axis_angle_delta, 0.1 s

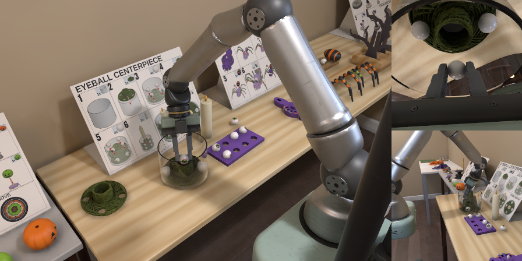R 461 134 95, -37 23 -90, -54 -84 0, 27. Base. Camera -196 608 788, 63 -50 -60, -64 -76 -4

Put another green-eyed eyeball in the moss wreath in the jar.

position: -1.2 0.8 -2.9; rotation: 0.08 -0.83 -0.56 0.1; gripper: 0.0
base: 0.0 0.0 0.0
